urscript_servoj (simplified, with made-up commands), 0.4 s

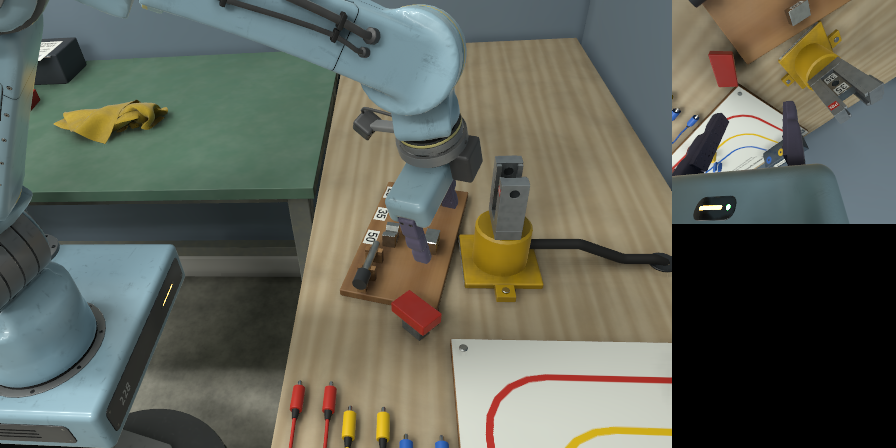R joints 17 28 26 95 -17 55 18, 610 52 981, 20 20 -96, 42 87 27, 66. Torso joints 437. Base. Camera 561 -437 1365, -12 76 -64, 99 9 -9
servoj([0.2892, 0.4858, 0.4511, 1.6499, -0.2908, 0.9572, 0.3216])
rq_move(21)
set_torso([0.437])
set_base([0.000, 0.000, 0.0000])

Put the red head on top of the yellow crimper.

servoj([0.4623, 0.4469, 0.5862, 1.7974, -0.2173, 0.7981, 0.0034])
